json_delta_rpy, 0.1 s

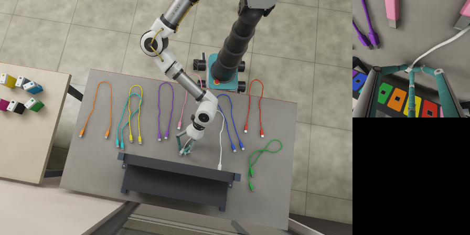R 642 -299 13, 51 -29 -81, 46 89 -3, 8, tips 0 -17 198, 4 5 198, -5 5 198. Base. Camera 713 -331 1218, -20 -1 -98, -3 100 0

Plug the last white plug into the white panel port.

{"arm": {"grip": 0.03, "index": {"index_x": 1.0, "index_y": -1.2, "index_z": 0.0}, "middle": {"middle_x": -0.8, "middle_y": -1.2, "middle_z": 0.0}}}
